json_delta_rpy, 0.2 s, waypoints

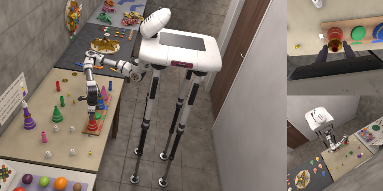R 496 293 127, 0 0 -100, 12 -99 0, 48. Base. Camera 179 1418 1301, 0 -77 -63, -99 -10 12

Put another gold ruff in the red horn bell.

{"arm": {"position": {"x": 0.0, "y": 0.1, "z": -2.2}, "grip": 0.55}, "base": {"forward": 0.0, "left": 0.2, "turn_left": 0.0}}
